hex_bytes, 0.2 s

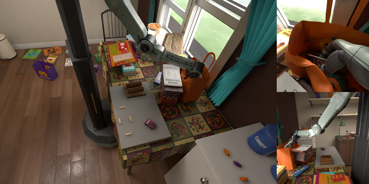R 452 747 828, -30 87 40, 94 20 26, 22, tips 19 35 148, 31 76 150, 8 77 150, -13 48 80. Base. Camera 1655, 6 75 66, 100 -8 0

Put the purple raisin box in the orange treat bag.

87C7CF71B7DF81580BC9A80080080080081B80080081B800800800800800800800
